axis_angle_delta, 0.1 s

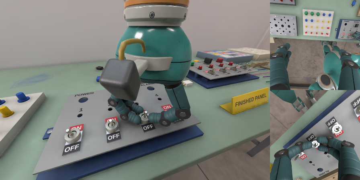R 303 -82 37, 1 0 -100, 60 80 1, 10, tips 0 -15 129, 12 12 131, -12 14 131. L 306 315 391, 0 0 -100, 0 -100 0, 126, tips 0 75 145, 12 -74 147, -12 -74 147. Base. Head -18 33. Camera 193 -27 182, 80 -26 -55, -30 -95 0

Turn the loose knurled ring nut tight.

right position: 0.0 0.0 0.0; rotation: 0.39 0.07 0.92 0.2; gripper: 1.1; thumb: 0.0 -0.2 0.0; index: 0.0 0.1 0.0; middle: 0.0 0.1 0.1
left position: 0.0 0.0 0.0
base: 0.0 0.0 0.0
head: 0.0 -0.1
